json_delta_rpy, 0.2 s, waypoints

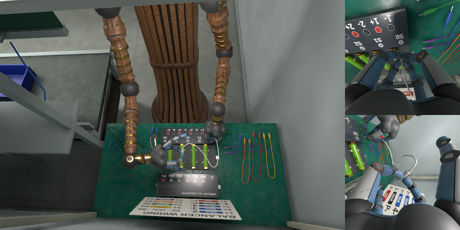R 672 106 334, -21 95 -22, 77 30 57, 4, tips 0 -11 162, 116 0 177, -1 13 162, -116 0 177. L 518 279 117, 28 -4 -96, -55 81 -20, 6, tips 0 13 178, 15 0 178, 1 -13 178, -11 1 178. Base. Camera 927 174 1466, -39 -11 -92, -5 99 -10

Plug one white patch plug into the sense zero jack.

{"right": {"position": {"x": 0.6, "y": 8.3, "z": -9.8}, "rotation": {"roll": -0.6, "pitch": 2.2, "yaw": 2.6}, "grip": 0.00, "thumb": {"thumb_x": 0.0, "thumb_y": 11.7, "thumb_z": -9.1}, "index": {"index_x": 0.1, "index_y": 0.0, "index_z": -0.1}, "middle": {"middle_x": 1.0, "middle_y": -19.0, "middle_z": -16.0}, "ring": {"ring_x": -0.1, "ring_y": 0.0, "ring_z": 0.0}}, "left": {"position": {"x": -0.6, "y": -0.8, "z": -20.2}, "rotation": {"roll": 0.0, "pitch": -0.3, "yaw": 0.0}, "grip": 0.00, "thumb": {"thumb_x": 0.0, "thumb_y": -15.3, "thumb_z": -9.3}, "index": {"index_x": -23.9, "index_y": -0.1, "index_z": -15.9}, "middle": {"middle_x": -1.1, "middle_y": 23.7, "middle_z": -15.7}, "ring": {"ring_x": 22.7, "ring_y": -0.6, "ring_z": -15.6}}}
